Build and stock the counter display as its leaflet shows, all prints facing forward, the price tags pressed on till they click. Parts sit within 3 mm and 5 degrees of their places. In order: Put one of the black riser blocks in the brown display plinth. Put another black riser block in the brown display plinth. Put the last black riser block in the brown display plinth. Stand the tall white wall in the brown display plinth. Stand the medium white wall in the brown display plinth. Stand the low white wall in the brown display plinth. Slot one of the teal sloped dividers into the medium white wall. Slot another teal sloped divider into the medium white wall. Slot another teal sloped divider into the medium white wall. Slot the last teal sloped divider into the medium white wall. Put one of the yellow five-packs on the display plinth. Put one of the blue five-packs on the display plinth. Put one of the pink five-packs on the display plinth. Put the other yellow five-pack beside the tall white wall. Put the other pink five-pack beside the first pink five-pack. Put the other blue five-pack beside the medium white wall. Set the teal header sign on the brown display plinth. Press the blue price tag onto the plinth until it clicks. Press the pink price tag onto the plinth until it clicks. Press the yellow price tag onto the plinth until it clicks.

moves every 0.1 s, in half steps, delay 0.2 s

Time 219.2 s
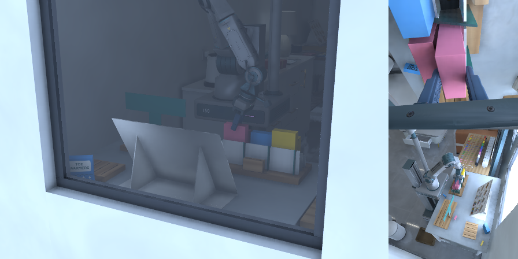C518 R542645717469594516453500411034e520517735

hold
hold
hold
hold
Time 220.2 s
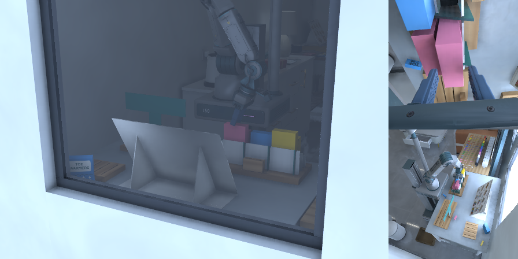C518 R542638717469594516454500411045e520514740

R430402473500492500515e511458599
R405426465500490500500
R386450459500490500500
R375472454500488500500
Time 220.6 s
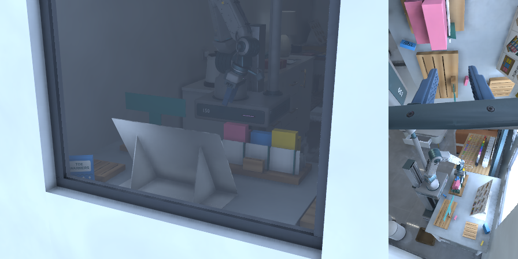C518 R531617713469594514457499410058e522503761

R372486456500488500500
R372496456500486502500
R370502456500486502500
R371504454500486502500e427534486
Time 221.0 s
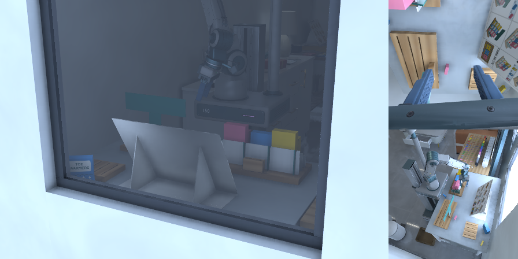C518 R505611704468594512465500406060e516503767

R371506454500486502500
R371506454500484502500
R373504454500484500500
R373504454500484500500
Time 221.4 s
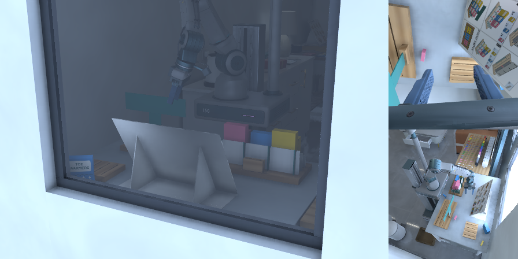C518 R478612695466594509475500403060e501509764

R371504454498486502500
R371506454498486502500e436560482
R371506454500486502500e437566478
R371508454500486502500e443572471
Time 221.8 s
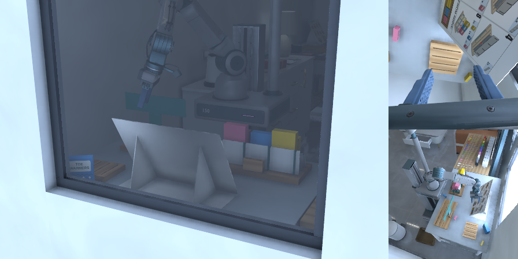C518 R451612685466594505486500401060e488519761

R373514452498486502500
R375526452498486502500
R379542455500486502500
R392568458500488502500
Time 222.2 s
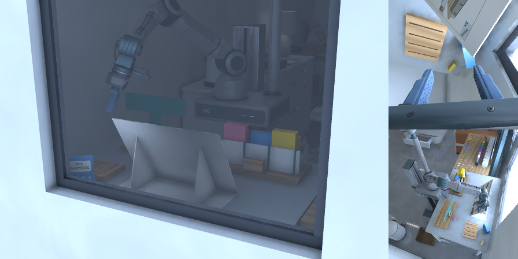C518 R424614676466594502496500400060e476534755

R410590464500488502500
R434610473500490502500
R455618480497490503500
R476608487
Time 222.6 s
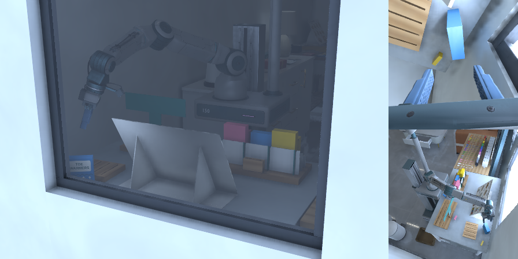C518 R402629668466594499505501400060e468557744

R489586494500496502500e492558490
R499550496
hold
hold
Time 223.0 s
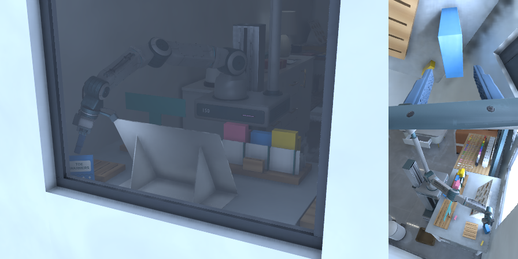C518 R397649666465594498509501400060e466573739

R500500500
R500506500
R500524502
R502540502
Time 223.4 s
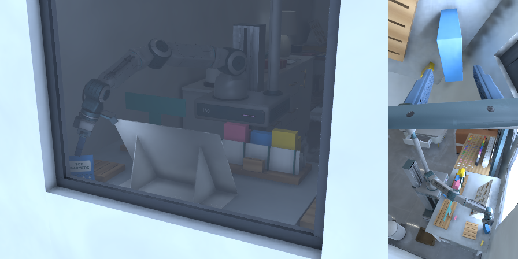C518 R397650666465594497509501400060e466574738

R500542502
R500532500
R500516500
hold
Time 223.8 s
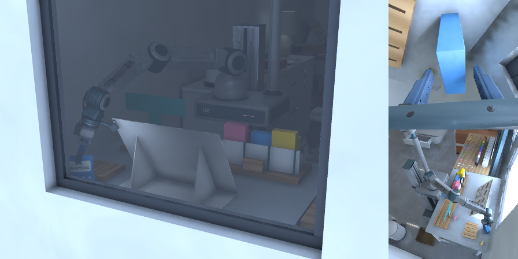C518 R397657667465594497509501400060e465578738

hold
R502500500500500500471
hold
R500500500
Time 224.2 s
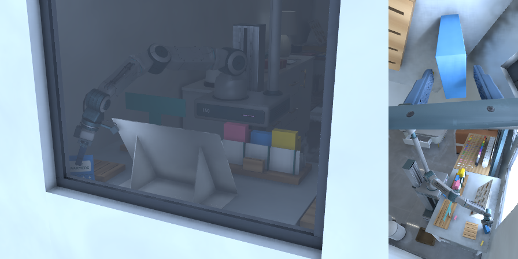C518 R397659667465594497509501400059e465579738

hold
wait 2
R500470500500500500496
R500438500
R500416500
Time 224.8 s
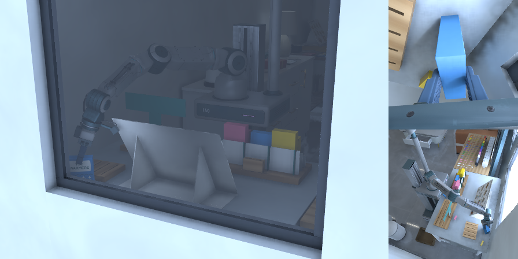C518 R397659667465594497509501400033e465579738

R500420500500500500505
R500448500
hold
hold
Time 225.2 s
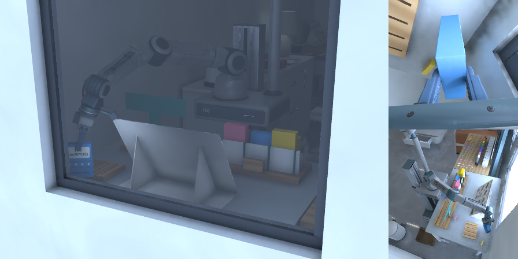C518 R397644666465594497509501400033e466571739

hold
hold
R500498500
B497500500
B487500500
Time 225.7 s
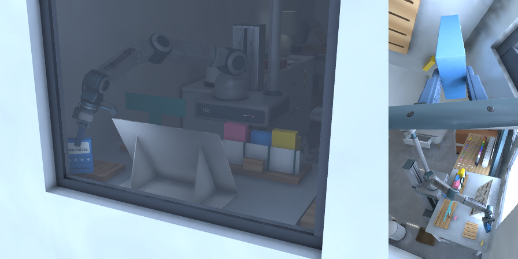C518 R397642667465594498509501400033e466569739

B473500500
B460500501
B449500501
B442500501
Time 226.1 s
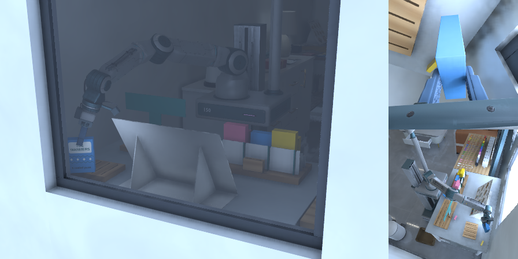C518 R400642671465594498509501400033e469570744

B438500501
B438500501
B441500501
B448500501
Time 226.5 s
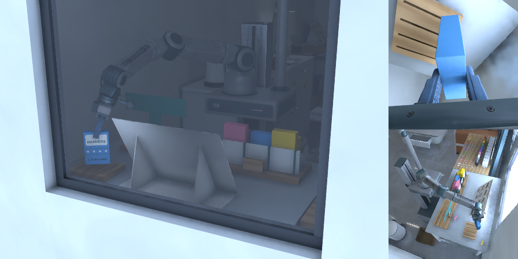C518 R411642692465594498509501400033e480569764

B458500501
B471500500
B485500500
hold
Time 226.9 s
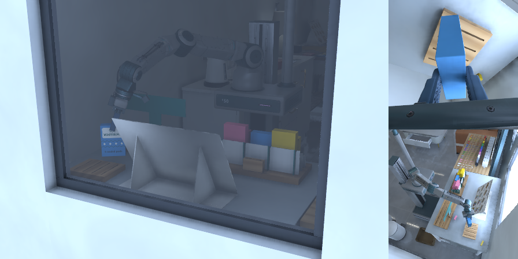C518 R422641712465594497509501400033e491569784

hold
hold
hold
hold
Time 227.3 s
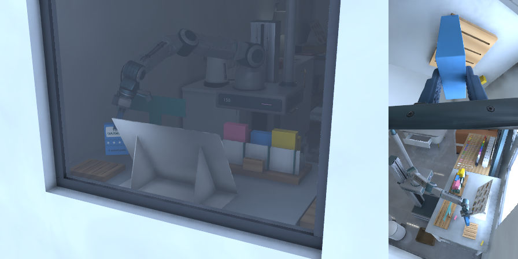C518 R424642714465594497509501400033e493569787

hold
R502476498500502500500
R509450498500510500500
R533428499500530500500
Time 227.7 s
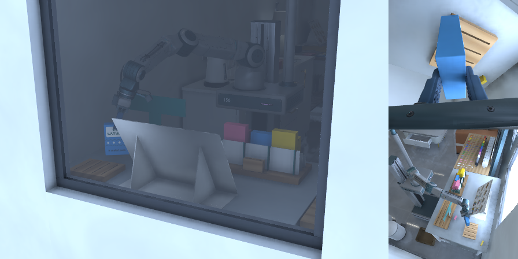C518 R424642715465594497509501400033e493569787

R563424501500550500500
R596438500500564500500
R616460501502574500500
R623474500502578498500e541466472
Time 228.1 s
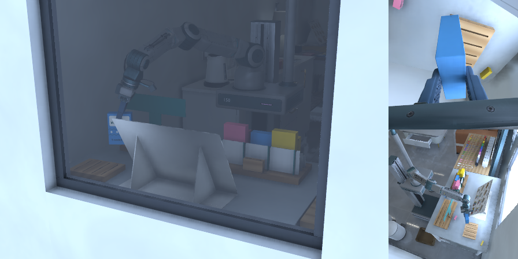C518 R430629714465594504489500401033e497561786

R619478499500580498500
R611480499500580498500
R609480499502580498500
R605480498502580498500
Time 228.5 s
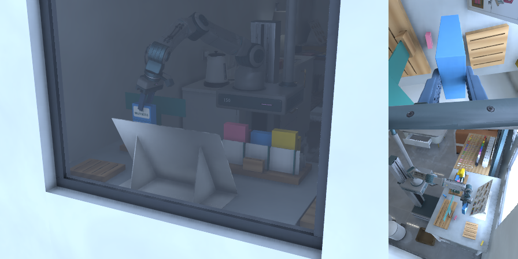C518 R455622714472594521438499421033e505551781

R603480498500580500500
R601480497500580500500
R603480496500580498500e517484496
R601482495500580498500e514480501
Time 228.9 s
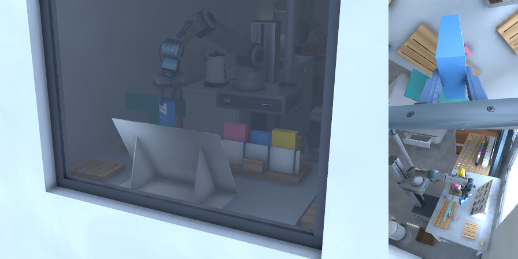C518 R477618714488594532405499468033e513548776

R599482495500578498500e515472507
R600482493500578498500e516466512
R600480491500580498500e517460516
R603480490500580498500e522454521
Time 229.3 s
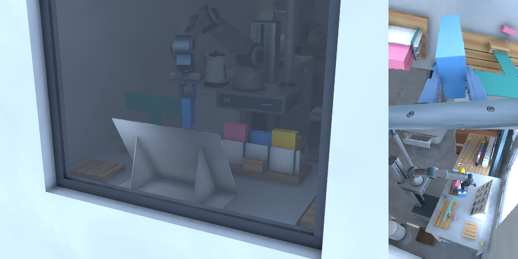C518 R498614713508594532403499525033e516543777

R603480490500580500500e526450524
R603480488500580500500
R605480488500580498500
R607480488498580498500
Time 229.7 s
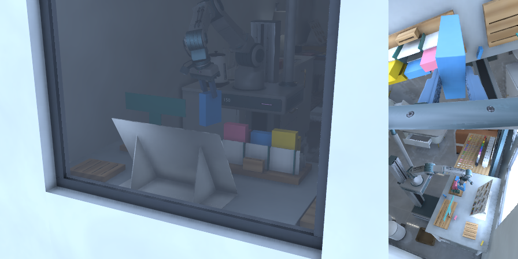C518 R519610710524594522433500574033e521533781

R609478487498580500500
R613476488500580500500
R615484488500578498500
R603518490500574498500
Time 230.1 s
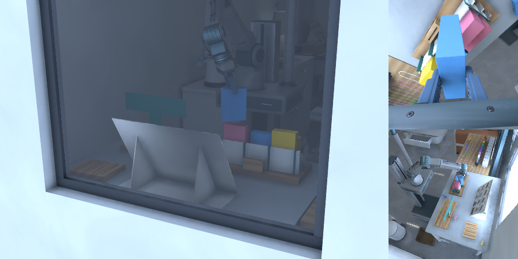C518 R542606707533594504484501599033e531521787

R582552491500566500500
R546570494500544500500
R515568497500522500500e498514481
R498542502500508500500
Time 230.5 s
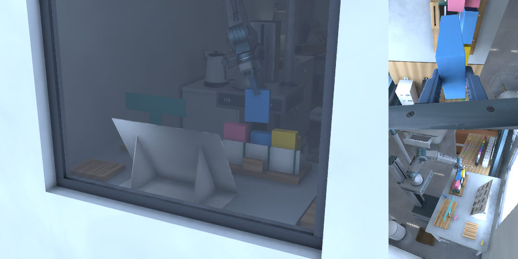C518 R563610705531594486537501593033e544513790

hold
hold
R502500500
R500504500
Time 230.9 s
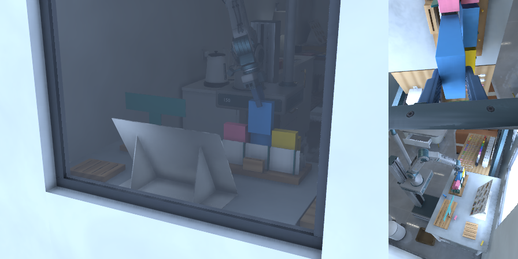C518 R565619705529594483547501588033e544515788

R498518502
R495532503
R495544503
R498546502
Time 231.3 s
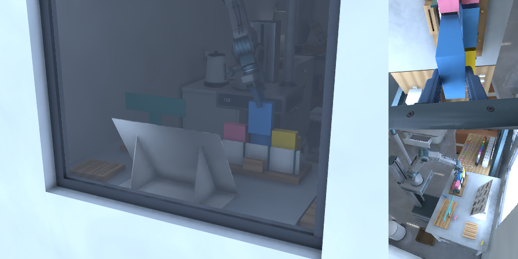C518 R565620705529594483546501589033e544516787

R500540500498500500500
R500536500
R500538502
R500542500
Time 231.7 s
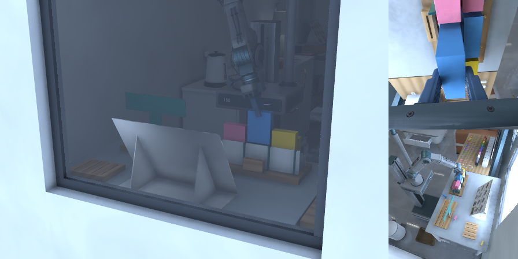C518 R565630705529594483546502589033e542519783

R500546500
R498546502
R500540502
R500530500
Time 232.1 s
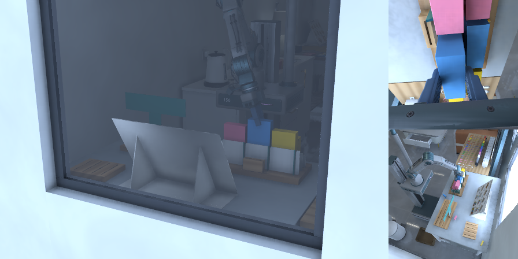C518 R565639705529594483546502589033e540524779

R500516500
hold
hold
R498502502500500500512
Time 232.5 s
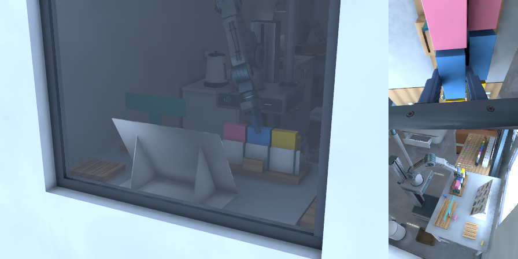C518 R565645705530594483546502589033e539527775

hold
hold
hold
hold
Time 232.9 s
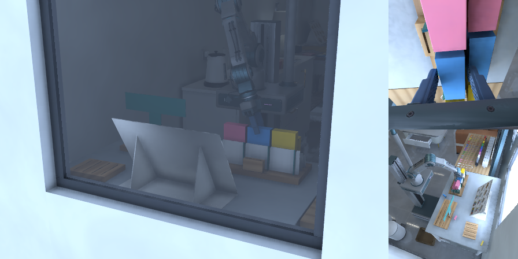C518 R564646705530594482546502589045e539527776

R500498500
hold
R502498500
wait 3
R500478500
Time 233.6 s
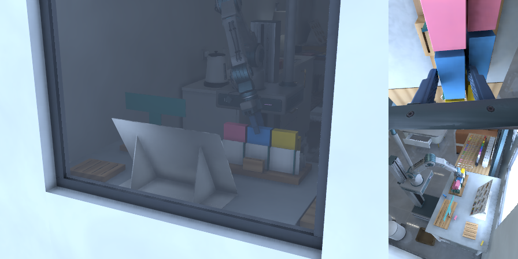C518 R565645705530594482546502589045e539527776

R498452500
R489426504502500502500e506462538
R475412511
R447414525503500505500
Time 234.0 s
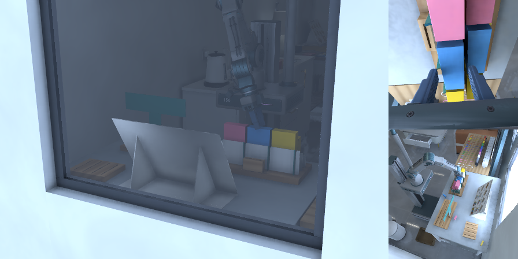C518 R564639705529594482546502589045e540524778

R422426538505500507479
R400446548507502508500
R390462554507502508500
R386476555506500510500
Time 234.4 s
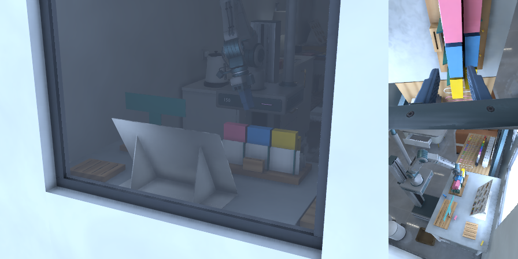C518 R552621711525596485547502588026e540515790

R386484555506500511500
R386490555506500511500
R385494557508500512500e476498527
R383492557508502512500e474500525
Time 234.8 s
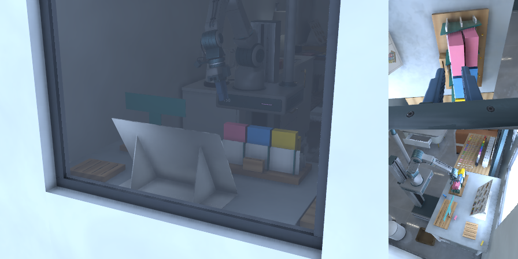C518 R527617723518598488547502588024e537510799

R384492555508502512500e475500521
R386492555506500511500
R385494557506500511500
R385494557506500510500
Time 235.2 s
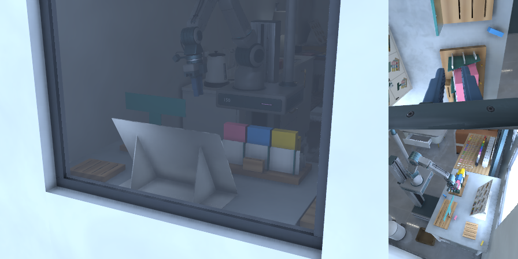C518 R503615735510599493548501588024e532510805

R384494555506502510500
R384498555506502510500
R391502550504500509500
R409510542503500507500
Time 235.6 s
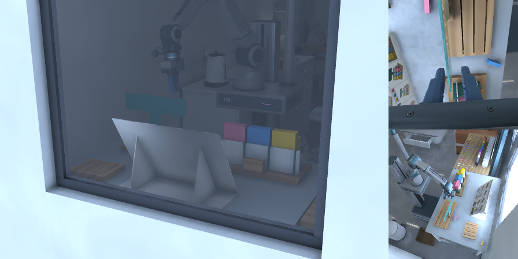C518 R478614747503600498548501588024e526512808

R434514531e465522509
R466512517
R489504506
hold
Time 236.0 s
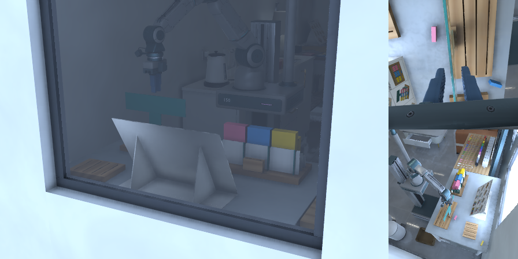C518 R460616756499600499549501587024e518516809

hold
hold
hold
R500522502502500500500
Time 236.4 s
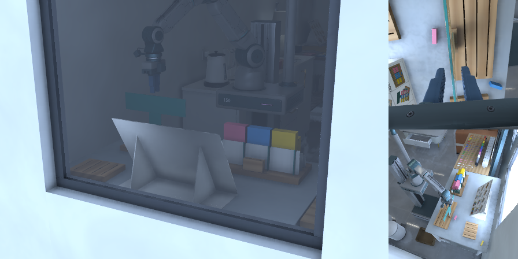C518 R460616756499600499548501587024e517517809

R498544502
R498558502
R498556502
R500546502
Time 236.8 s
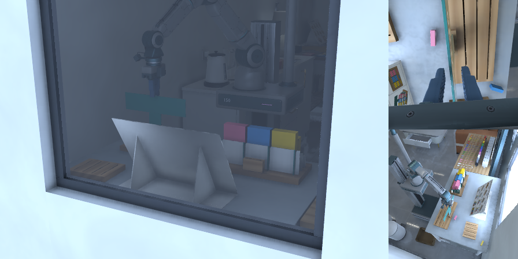C518 R460622756499600500548500587024e516518808

R500532500
R500514500
R502504500
hold
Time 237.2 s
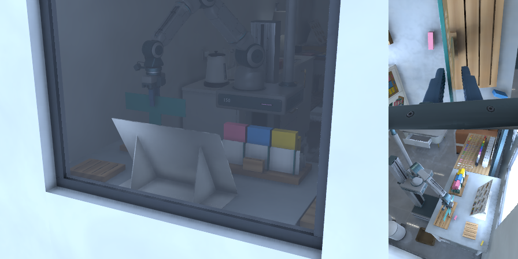C518 R459631756499600500548500588024e513522806

R500500498500500500476
hold
R500500500
hold
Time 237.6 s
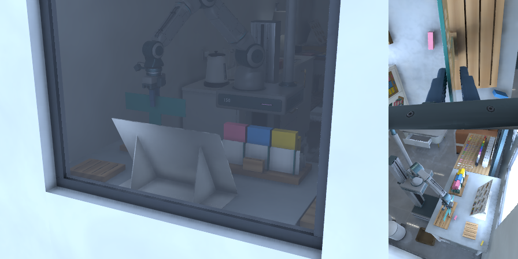C518 R460631756499600500548500588005e513522806

hold
hold
R500478500
R500454500
R500434500
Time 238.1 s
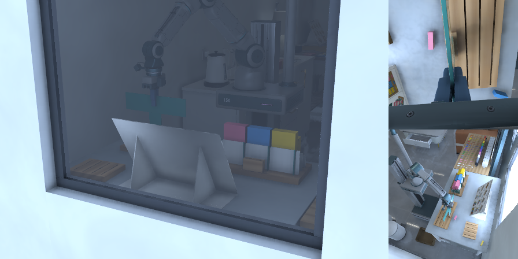C518 R460630756499600500548500588003e513522806

R505430497
R524438476
R549452453502500500500e528482492
R572470432
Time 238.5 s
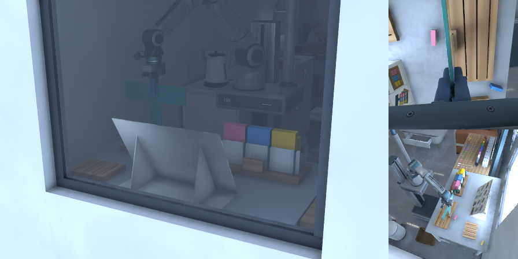C518 R460617756499600500549500587003e517518808

R585486418504500501500
R590496413504498501500
R592498414503498503500
R594500416503500503500
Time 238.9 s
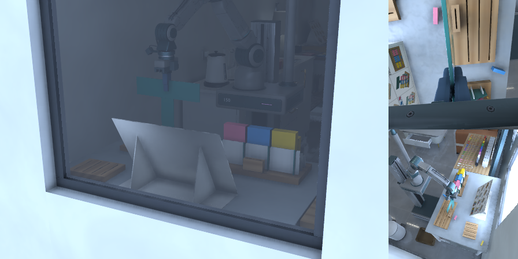C518 R476612740498600502548499587003e524515804

R597500419503500503500
R597502421504498501500e530514455
R600502426504498501500e530516455
R603500430503500503500e534516454
